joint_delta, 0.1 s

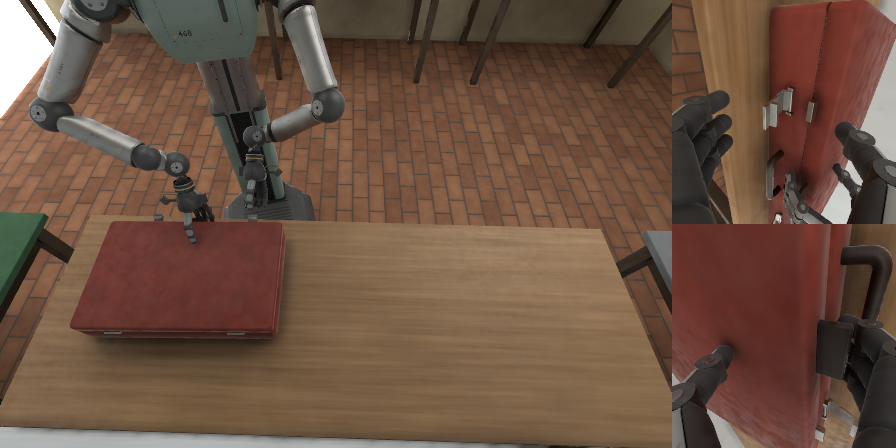R joints 31 48 -73 111 -29 -62 -63, 475 -174 109, 50 1 -87, -85 21 -49, 94, tips 0 -57 145, 23 55 147, 0 55 146, -23 55 147. L joints 55 14 -144 104 71 -72 -118, 407 16 104, 74 -20 -64, 62 -16 77, 96, tips 0 58 145, 23 -56 146, 0 -56 146, -23 -57 147. Torso joints 934. Base. Camera 1129 145 1100, -50 12 -86, 22 98 1

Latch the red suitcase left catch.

R501499492495514503493500t500500500i500500500m500500500r500500500 L452474485415589548451493t500497500i500505500m500505500r500504500 B500500500
